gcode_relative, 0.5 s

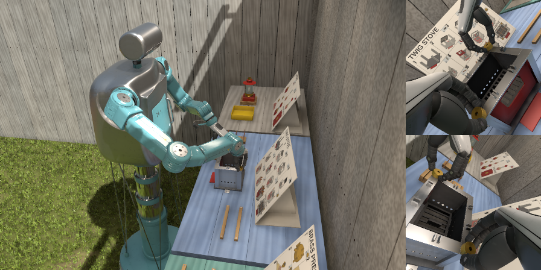R 492 -29 137, 0 -1 -100, 37 93 -1, 18, tips 14 31 124, 23 63 125, 7 63 125. L 378 126 138, 0 1 -100, -96 26 0, 18, tips 16 -31 124, 23 -64 125, 6 -63 124. Base. Camera 613 -1352 1073, -19 85 -50, 98 20 -3

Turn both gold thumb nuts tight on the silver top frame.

T1 G91 G1 X-0.2 Y0.8 Z0.1 A0.3 B0.0 C-52.7 S3.1
T1 M100 (index) 1.0 0.9 0.7
T2 G91 G1 X0.0 Y0.3 Z-0.4 A-0.3 B-0.2 C-52.9 S3.0
